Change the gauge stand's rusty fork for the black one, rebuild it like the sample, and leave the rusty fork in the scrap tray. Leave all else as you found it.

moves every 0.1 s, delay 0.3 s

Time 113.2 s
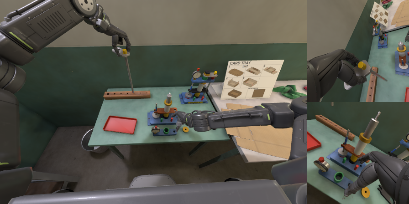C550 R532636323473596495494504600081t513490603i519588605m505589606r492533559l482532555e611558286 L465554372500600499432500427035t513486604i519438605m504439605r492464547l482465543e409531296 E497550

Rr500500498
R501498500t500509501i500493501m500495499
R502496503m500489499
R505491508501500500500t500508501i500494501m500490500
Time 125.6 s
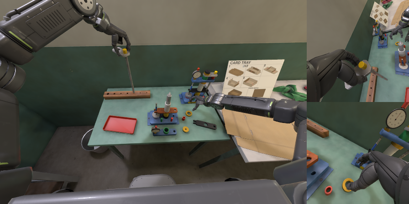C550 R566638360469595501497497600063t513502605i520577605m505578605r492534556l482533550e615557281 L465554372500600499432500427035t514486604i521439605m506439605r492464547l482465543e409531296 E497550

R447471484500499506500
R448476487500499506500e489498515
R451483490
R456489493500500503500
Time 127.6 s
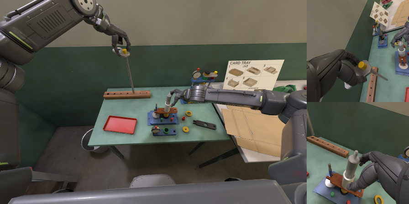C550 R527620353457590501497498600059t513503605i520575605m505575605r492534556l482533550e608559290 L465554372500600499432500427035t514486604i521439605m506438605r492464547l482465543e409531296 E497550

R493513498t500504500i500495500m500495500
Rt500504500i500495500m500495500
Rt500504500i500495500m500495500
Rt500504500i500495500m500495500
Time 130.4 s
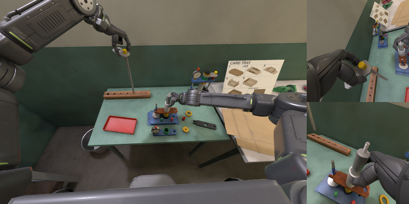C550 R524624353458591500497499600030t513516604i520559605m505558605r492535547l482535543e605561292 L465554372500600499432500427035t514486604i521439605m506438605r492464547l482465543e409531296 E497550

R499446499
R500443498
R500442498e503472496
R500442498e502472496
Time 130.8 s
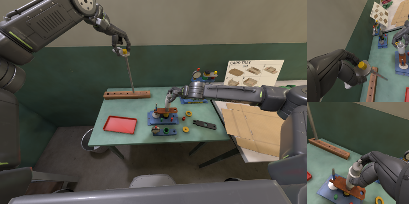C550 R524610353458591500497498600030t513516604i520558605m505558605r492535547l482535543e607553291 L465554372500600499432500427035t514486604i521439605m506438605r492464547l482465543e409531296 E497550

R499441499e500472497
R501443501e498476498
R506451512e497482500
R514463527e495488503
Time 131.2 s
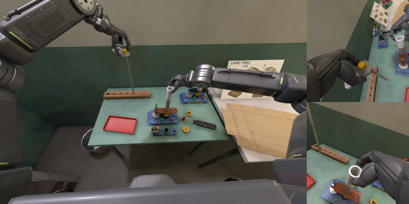C550 R524591353457591500497498600030t514516604i520558605m505558605r492535547l482535543e608544289 L465554372500600499432500427035t514486604i521439605m506438605r492464547l482465543e409531296 E497550

R521478543t501522494r499501500e491494508
R526492554e487500513
R528507557e484507517
R527520554
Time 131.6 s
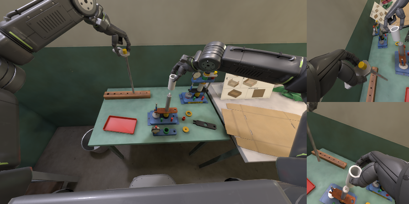C550 R528577361458591500497499600030t514516604i520558605m505558605r492536547l482535543e607539290 L465554372500600499432500427035t514486604i521439605m506438605r492464547l482465543e409531297 E497550

R521538541
R514552528
R508564514
R504569504e493527508
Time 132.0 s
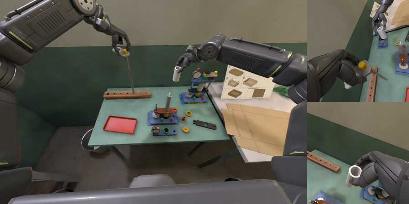C551 R537582379457590499496499600030t513516604i520558605m505558605r491536547l482535543e602542294 L465554372500600499432500427035t514486604i521439605m506438605r492464547l482465543e409531296 E497550

R501571499
R500570497
R499570497
R500569498
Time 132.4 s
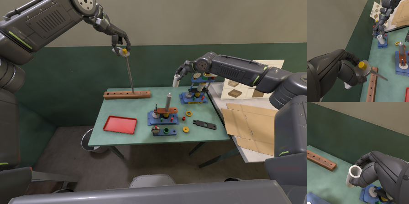C551 R539604383457590500497499600030t513516604i520558605m505558605r491536547l482535543e600551297 L465554372500600499432500427035t514486604i521439605m506438605r492464547l482465543e409531296 E497550

R500569498e482534507
R500567498e479534507
R499561497e477533508
R499553497e478531505
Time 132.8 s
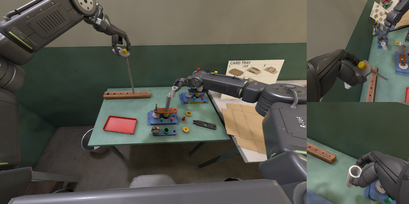C551 R539628383457590500497499600030t513516604i520558605m505558605r491536547l482535543e596563299 L465554372500600499432500427035t514486604i521439605m506438605r492464547l482465543e409531296 E497550

R499541498
R500530498
R500519498
R500511498
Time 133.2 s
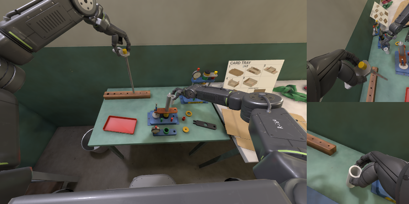C551 R539649383457590500496499600030t513516604i520558605m505558605r491536547l482535543e589573301 L465554372500600499432500427035t514486604i521439605m506438605r492464547l482465543e409531296 E497550

R500506498
R500502498
hold
hold
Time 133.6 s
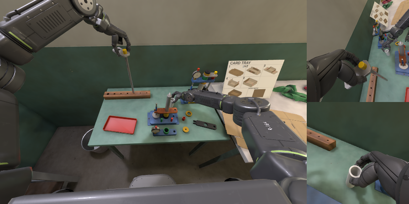C551 R539654383457590500497499600030t513516604i520558605m505558605r491536547l482535543e587577301 L465554372500600499432500427035t514486604i521439605m506438605r492464547l482465543e409531296 E497550

Rt500522495
hold
hold
Rt500512498i499494499m500495499
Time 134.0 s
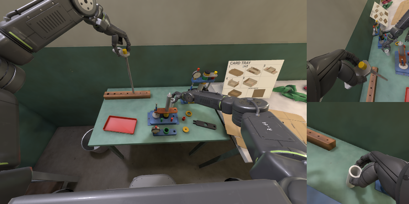C550 R539654383457591500497498600030t513516604i520558605m505558605r491536547l482535543e587577301 L465554372500600499432500427035t514486604i521439605m506438605r492464547l482465543e409531296 E497550

Rt501500500i500500501m500499500
R499500497t500499500i500501500m500501500
Rt500499500i500502500m500502500
Rt500499500i500502500m500503500
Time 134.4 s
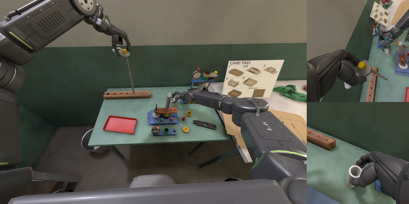C550 R539654383457591500497498600031t513515605i520559606m505558605r491536547l482535543e587577301 L465554372500600499432500427035t514486604i521439605m506438605r492464547l482465543e409531296 E497550

Rt500498500i500503500m500503500
Rt500493500i500509500m500509500r500498502l500499502
Rt500492500i500511500m500511500r500499503
Rt499495500r500499506l501498504
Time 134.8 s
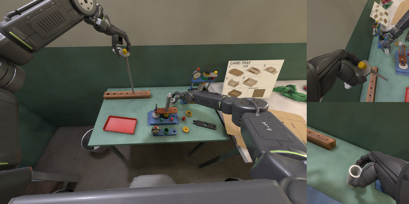C550 R539655383458591500497499600036t513513605i520561606m505561605r491536547l482535543e586578301 L465554372500600499432500427035t514486604i521439605m506438605r492464547l482465543e409531296 E497550

Rr500499504l500500503
Rr500500503l500500503
Rr500500502
R500496498
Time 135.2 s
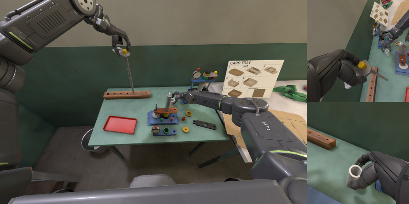C550 R539654383458591500497499600054t513506605i520572606m505572605r491534553l482534547e586578301 L465554372500600499432500427035t514486604i521439605m506438605r492464547l482465543e409531296 E497550

R500492498r500500501
R501483498r500500501l501500501 Lt503462486i497521493
R502473497
R505461494
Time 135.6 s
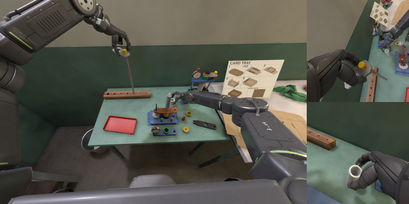C550 R539654383458591500497499600054t512506605i520572606m505572605r491534554l481534549e587577301 L465554372500600499432500427035t514486604i521439605m506438605r492464547l482465543e409531296 E497550

R506452486500500499500l500499501e526468494
R507453472500500498500
R506464454500500497500
R505479441500499497500
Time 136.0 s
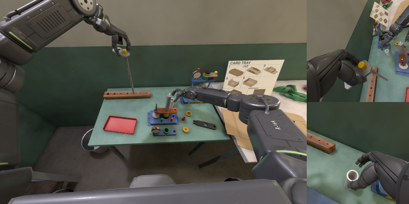C551 R540643382458591500497498600054t512506605i520572606m505572605r491534555l482534550e593570299 L465554372500600499432500427035t514486604i520439605m506439605r492464547l482465543e409531296 E497550

R502490435500499496500
R494499440
R481506453500500497500
R469511469
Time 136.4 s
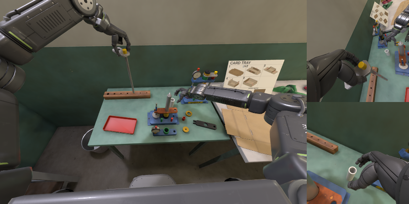C550 R542633366462592501497498600054t512506605i520572606m505572605r491534555l482533550e607564290 L465554372500600499432500427035t514486604i520439605m506439605r492464547l482465543e409531296 E497550

R463514483
R467512492e482513515
R475509496
R485504497
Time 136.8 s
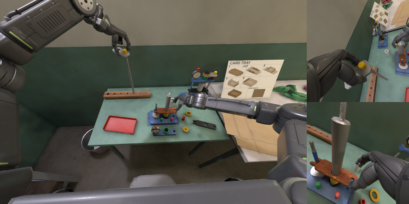C550 R534636353464593501497498600054t512506605i520572606m505572605r491534555l482533550e608569287 L465554372500600499432500427035t514486604i520439605m506439605r492464547l482465543e409531297 E497550

R493502498
hold
R499500499
hold
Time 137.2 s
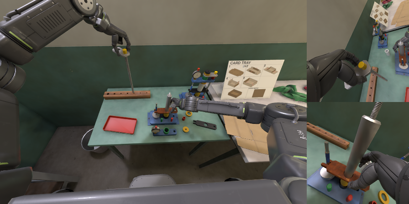C550 R528639353464593501497498600054t512506605i520572606m505572605r491534555l482533550e604572290 L465554372500600499432500427035t514486604i520439605m506439605r492464547l482465543e409531296 E497550

hold
hold
hold
hold
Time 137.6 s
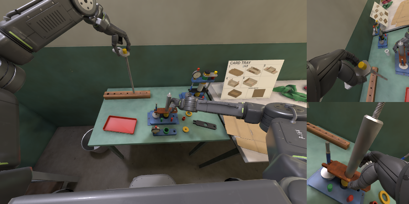C550 R528639353464593501497498600054t512506605i520572606m505572605r491534555l482533550e604572290 L465554372500600499432500427035t514486604i520439605m506439605r492464547l482465543e409531296 E497550

hold
hold
hold
hold
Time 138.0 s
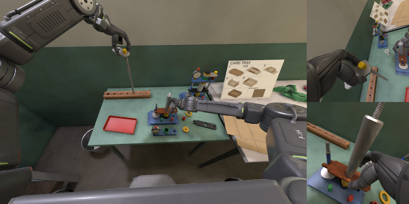C550 R527639353464593501497498600054t512506605i520572606m505572605r491534555l482533550e604572290 L465554372500600499432500427035t514486604i520439605m506439605r492464547l482465543e409531296 E497550

hold
hold
hold
R499502498t500501500m500498500
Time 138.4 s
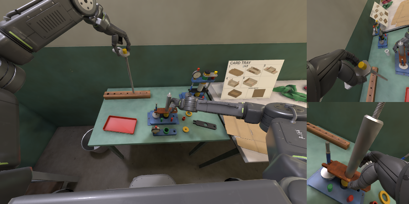C550 R528639353464593501497498600054t512506605i520572606m505572605r491534555l482533550e604572290 L465554372500600499432500427035t514486604i520439605m506439605r492464547l482465543e409531296 E497550

R497505498t500503500i500497500m500495500 Lt502462486i498520493
R494510498
R491513498500499500500t500504500m500495500
R492512498i500496500m500495500
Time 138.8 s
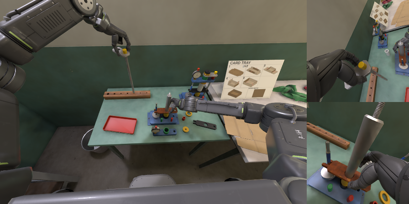C550 R527640353464593501497498600052t512507605i520572606m505570605r491534555l482533550e604572290 L465554372500600499432500427035t513486604i520439605m506439605r492464547l482465543e409531296 E497550

R493510498t500504500m500495500
Rt500504500i500495500m500495500
Rt500504500i500494500m501500500
Rt500499500i500494500
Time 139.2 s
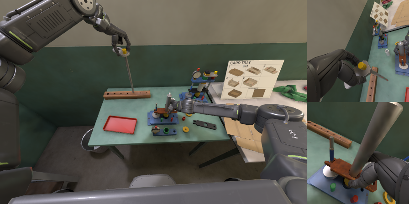C550 R525644352464593500496498600042t513511605i520567606m505564605r491534555l482533550e601575291 L465554372500600499432500427035t512486604i520439605m506439605r492464547l482465543e409531296 E497550

hold
Rt501516497i499491498m499491498r500500499l501500499
Rt503533491i498484496m499484495r500500497l501500498
Rt504542483i497478492m499479491
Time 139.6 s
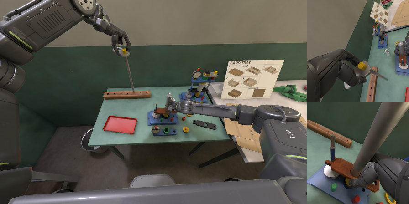C550 R524645352464593500496498600040t512511605i520563606m506564606r491534555l482533550e601576291 L465554372500600499432500427035t512486604i520439605m506439605r492464547l482465543e409531296 E497550

Rl501500498 Lt505461486i498519494m499519492
Rt505542482i497476492m499478491r500500498l501500498
Rr500500498
Rr500500498l500500498
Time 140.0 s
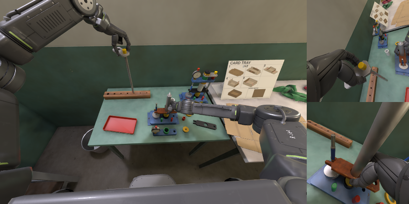C550 R524645352464593500496498600035t512514604i519561605m505561605r491534553l482533548e601576291 L465554372500600499432500427035t512486604i520439605m506439605r492464547l482465543e409531296 E497550

hold
Rt504542482i499476492r500500498l500500498
hold
hold
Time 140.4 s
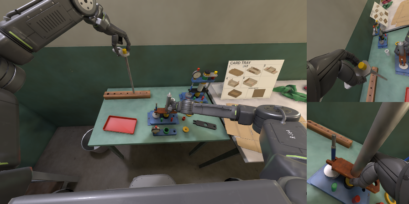C550 R524645352464593500496498600035t513514605i518562605m504561605r492534551l482533546e601576291 L465554372500600499432500427035t512486605i519439605m506439605r492464547l482465543e409531296 E497550

Rr500501498l500501499
R500499499
R500496500
R500493500
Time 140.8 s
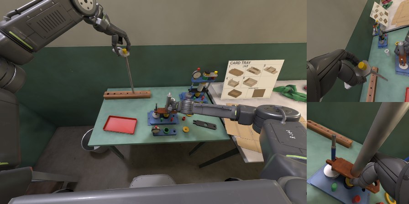C550 R524645352464593500496498600035t513514605i519561605m504561605r492534549l482533544e601576291 L465554372500600499432500427035t512486605i519439605m506439605r492464547l482465543e409531296 E497550

R500487500
R500481500500501500500
R500472499
R501465499t503542482m501479492r500501499l500501499e505480503
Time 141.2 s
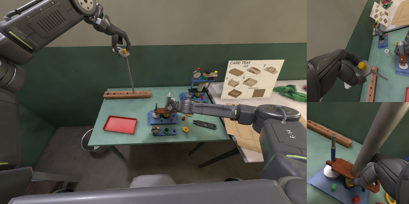C551 R524643352464593500496499600035t512514605i519561605m504561605r492535548l482534544e601575291 L465554372500600499432500427035t512486605i519439605m506439605r492464547l482465543e409531296 E497550

R501460499
R501459499
R501458499 Lt506461485
R501457499t507542482i498478493m497478491r500501500
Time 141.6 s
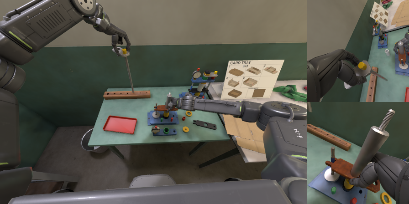C550 R524634353464593500497499600035t510514604i519561605m506561605r492535547l482535543e603570292 L465554372500600499432500427035t512486605i519439605m506439605r492464547l482465543e409531296 E497550

R501453499
R501450499e504474501
R501447500
R501447499 Lt502461485
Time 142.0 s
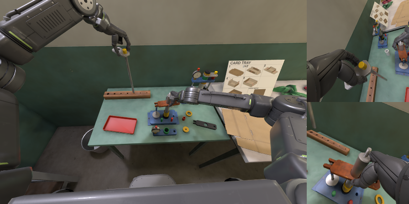C550 R524620352464593500497499600034t509514604i520560605m505562606r492536547l482535543e605564291 L465554372500600499432500427035t515487605i519439605m506439605r492464547l482465543e409531296 E497550

R501452499t508543482
R501458499
R501469499
R500479499
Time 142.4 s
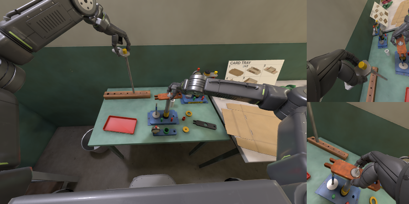C550 R524604353464593500497499600035t509514604i520560606m504561605r492536547l482535543e607555291 L465554372500600499432500427035t514487605i519439605m506439605r492464547l482465543e409531296 E497550

R500488498
hold
hold
hold
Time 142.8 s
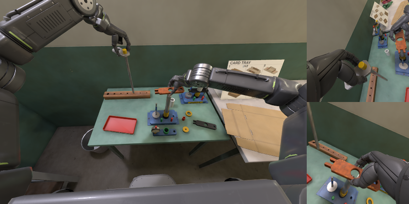C550 R524596353464593500497499600035t510514604i520560606m504561605r492536547l482535543e607552291 L465554372500600499432500427035t514487605i519439605m506439605r492464547l482465543e409531296 E497550

Rt509543482
hold
hold
R499498498
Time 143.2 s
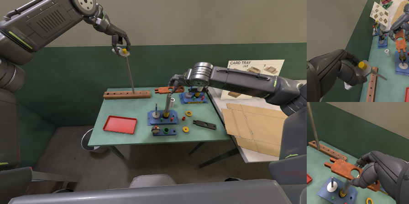C551 R524595353464593500497499600035t510514604i520560606m504561605r492536547l482535543e607552291 L465554372500600499432500427035t514487605i519439605m506439605r492464547l482465543e409531296 E497550

hold
hold
hold
R497497495 Lt502461485i499519494m498518493
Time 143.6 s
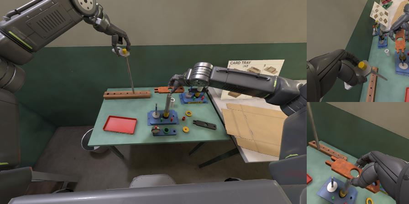C551 R524595353464593500497499600035t513513605i520561606m504560605r492536547l482535543e607552291 L465554372500600499432500427035t514487605i519439605m506439605r492464547l482465543e409531296 E497550

R493497490
R485496482
R476496476t504543481m501480491e490497510
R462498473e479497520
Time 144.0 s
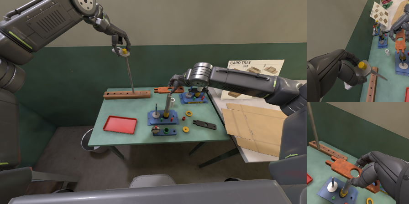C551 R523595352464593500497499600035t513513605i520561606m504560605r492536547l482535543e607552291 L465554372500600499432500427035t513486605i520439605m505439605r492464547l482465543e409531296 E497550

R451500475500501500500
R441504483500503500500
R436508492500504500500
R434514498501505500500e436511535
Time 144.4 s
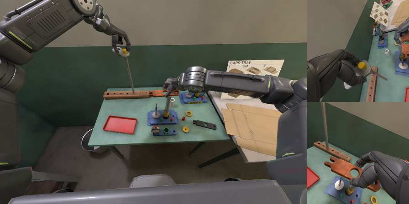C550 R512595344464593500497498600034t511514604i521560606m507561605r492536547l482535543e601551296 L465554372500600499432500427035t513486605i521439605m505439605r492464547l482465543e409531296 E497550

R435519500501504501500e436507529
R439527498501504501500e437506523
R443533496501504501500e437510517 L501497497
R448540494501504500500t508542482m497478490
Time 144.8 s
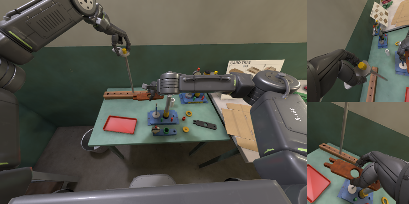C551 R491600343465593502502498600034t510514604i521560606m507561605r492536547l482535543e581554308 L465554372500600499432500427035t513486605i521439605m505439605r492464547l482465543e409531296 E497550

R452543493501503500500
R455547492501503501500
R457550491e450536495
R459551490501502501500e451535491
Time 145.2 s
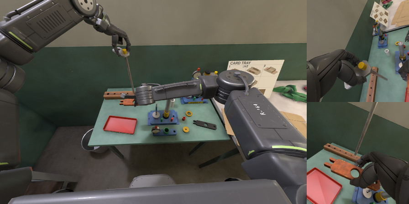C551 R472613342465593505507498600035t512514604i520561606m504561605r492536547l482535543e561560313 L465554372500600499432500427035t513486605i521439605m505439605r492464547l482465543e409531296 E497550

R460552490501502500500e453540485
R463553490501502500500e458551477
R467556491500502501500e462560469
R475559493500502501500e469562462
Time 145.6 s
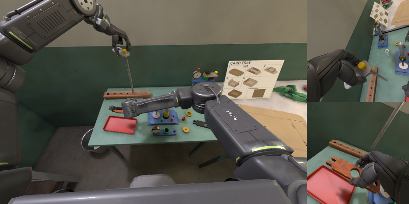C551 R456631340464593506509497600035t513513605i520561606m503560605r492536547l482535543e544572311 L465554372500600499432500427035t513486605i521439605m505439605r492464547l482465543e409531296 E497550

R483560495e473557458
R492556496501501500500e479545462
R498548496t503543482m501480492e483533468
R502536497e488523477
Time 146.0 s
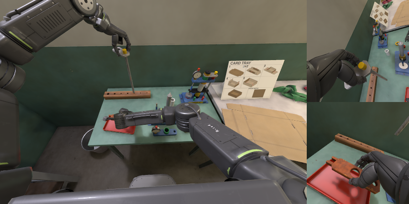C551 R446650338464593506511497599035t514513605i520561606m503560605r492536547l482535543e532592299 L465554372500600499432500427035t513486605i521439605m505439605r492464547l482465543e409531296 E497550

R503525498e491515483
R503517499
R503511499
R502506499
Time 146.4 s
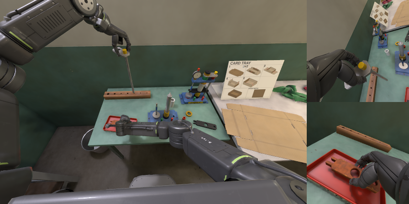C550 R445664337464593507512497599035t512514605i520561606m504561605r492536547l482535543e527601290 L465554372500600499432500427035t513486605i521439605m505439605r492464547l482465543e409531296 E497550

R502502499
hold
hold
hold
